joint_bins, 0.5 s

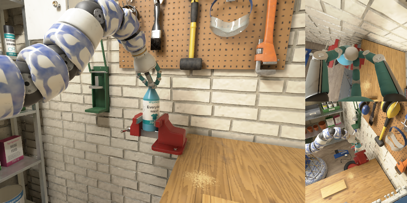R joints -33 17 4 23 8 -34 91, 869 244 1129, 57 35 -75, 53 -85 0, 23, tips 0 -36 147, 9 6 145, -9 6 146. Torso joints 661. Camera 559 -383 1171, 43 89 -17, 90 -43 2

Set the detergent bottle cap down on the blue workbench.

166 136 116 115 186 128 35 14 128 128 128 129 128 128 128 128 128 128
